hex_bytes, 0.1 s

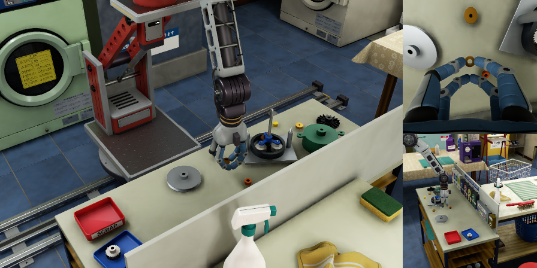R 82 852 964, 0 100 1, 94 -1 34, 14, tips 18 -14 146, 18 15 146, -18 5 143, -18 -6 143. Base. Camera 911, 0 61 79, 100 0 0

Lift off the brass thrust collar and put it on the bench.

8047F58A3800800800FF5800800800800800800800800800800800800800800800
